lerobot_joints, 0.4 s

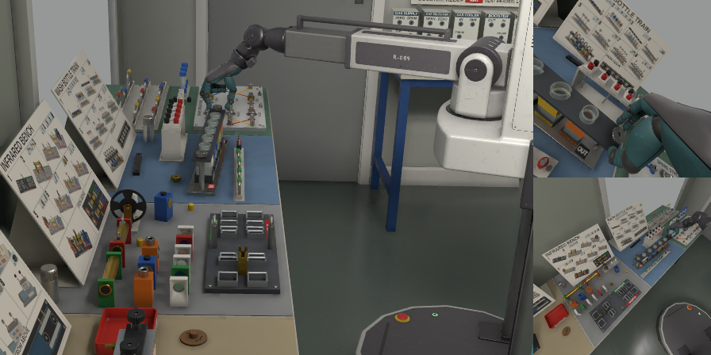R joints 11 88 165 19 -56 -32, 785 -80 119, 0 1 -100, 97 26 0, 38, tips 15 21 122, 24 74 123, 6 74 123, -9 32 78, -18 32 70. Torso joints 640. Base. Camera 61 2127 849, 23 -90 -38, -96 -26 3
{"j1.pos": 11.2, "j2.pos": 88.2, "j3.pos": 164.5, "j4.pos": 19.2, "j5.pos": -55.5, "j6.pos": -32.3, "grip.pos": 41, "thumb_x.pos": 15.0, "thumb_y.pos": 20.9, "thumb_z.pos": 122.4, "index_x.pos": 23.8, "index_y.pos": 74.1, "index_z.pos": 123.1, "middle_x.pos": 5.9, "middle_y.pos": 73.7, "middle_z.pos": 123.0, "ring_x.pos": -8.9, "ring_y.pos": 31.8, "ring_z.pos": 78.5, "little_x.pos": -17.9, "little_y.pos": 32.2, "little_z.pos": 69.9, "t1.pos": 639.5, "forward.pos": 0.0, "left.pos": 0.0, "turn_left.pos": 0.0}

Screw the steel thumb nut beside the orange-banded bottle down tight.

{"j1.pos": 11.2, "j2.pos": 88.0, "j3.pos": 164.2, "j4.pos": 19.2, "j5.pos": -55.4, "j6.pos": -32.2, "grip.pos": 33, "thumb_x.pos": 15.0, "thumb_y.pos": 26.9, "thumb_z.pos": 121.4, "index_x.pos": 23.8, "index_y.pos": 70.1, "index_z.pos": 123.1, "middle_x.pos": 5.9, "middle_y.pos": 70.2, "middle_z.pos": 122.5, "ring_x.pos": -8.9, "ring_y.pos": 31.6, "ring_z.pos": 77.7, "little_x.pos": -17.5, "little_y.pos": 32.2, "little_z.pos": 70.2, "t1.pos": 639.6, "forward.pos": -0.1, "left.pos": -0.1, "turn_left.pos": 0.0}
